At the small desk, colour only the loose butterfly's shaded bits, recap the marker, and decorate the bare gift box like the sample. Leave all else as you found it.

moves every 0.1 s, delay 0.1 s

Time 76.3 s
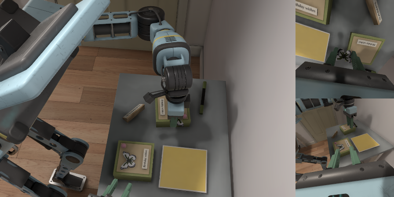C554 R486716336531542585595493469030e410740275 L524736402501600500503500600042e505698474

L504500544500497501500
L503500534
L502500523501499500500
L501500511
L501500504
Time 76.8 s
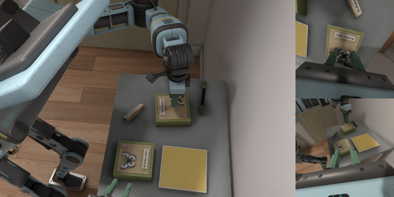C554 R486716336531542585595493469030e410740275 L525736421501600500499500600042e500698492

hold
hold
L500507499500499500500
L499514499
L499515500
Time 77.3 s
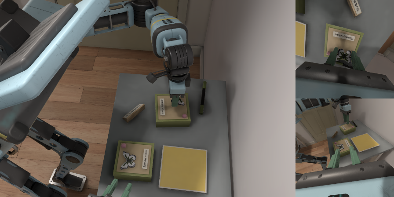C554 R486716336531542585595493469030e410740275 L525738421501600501498499600042e500699493

L500512500499499500500
L500509500
L500506500
L500505500
L500505500500500500511
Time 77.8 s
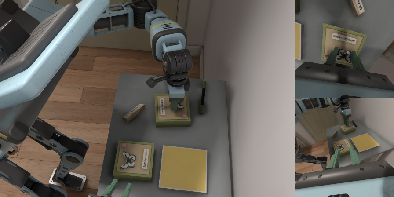C554 R486716336531542585595493469030e410740275 L525743421501600500498500600042e499702494

hold
hold
hold
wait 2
L500496500
L501493500500500500460
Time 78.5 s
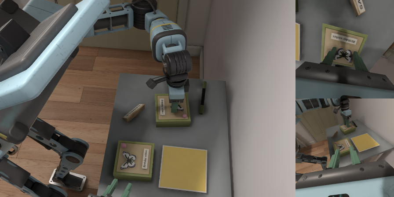C554 R486716336531542585595493469030e410740275 L525744421501600500498500600053e499702494

L506493500
L510495500
L508499500
L503502499
L500503499
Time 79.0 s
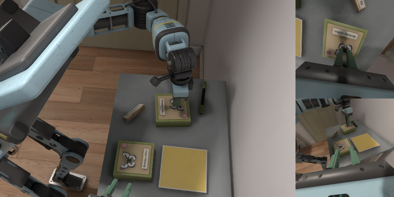C554 R487716336531542585595493469030e410740275 L528741421501600500497500600013e500701493

L500504500
L500505500
L500505500
L499503500
hold
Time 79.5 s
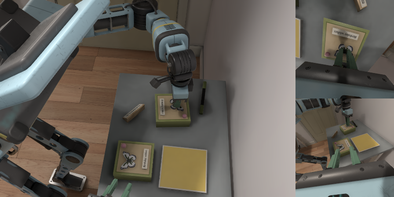C554 R486716336531542585595493469030e410740275 L528743421501600500497500600013e500702493

hold
L499493500
L498484500500500499540
L497480501498500493540
L496482502495500488540
L495482502494500485540e491491520
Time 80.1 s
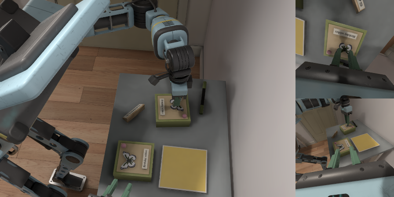C554 R487716336531542585595493469030e410740275 L528738421505600499498501600030e499700494

L494483502494500484500
L493483502494500484500
L493483502494500484500
L493482502494500484500
L494483502494500484500
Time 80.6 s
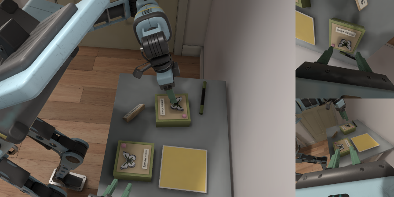C554 R486716336531542585595493469030e410740275 L524728422534593488500513599070e494697504

L495485502495500486500
L495487502496501489500
L497492501498500493500
hold
hold
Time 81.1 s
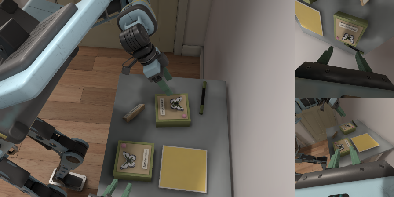C554 R486716336531542585595493469030e410740275 L522721423555581480504521598070e490696510

hold
hold
hold
hold
hold
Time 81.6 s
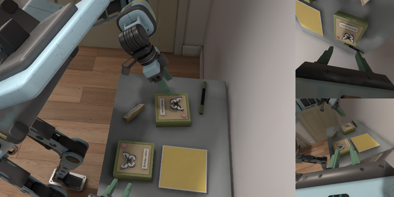C554 R486716336531542585595493469030e410740275 L522721423555581481504521598070e490696510

hold
hold
hold
hold
hold
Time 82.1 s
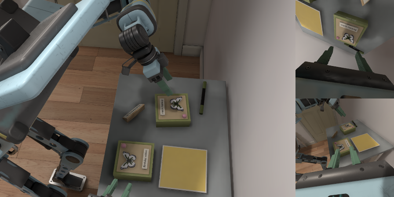C554 R486716336531542585595493469030e410740275 L522721423555581481504521598070e490696510

done
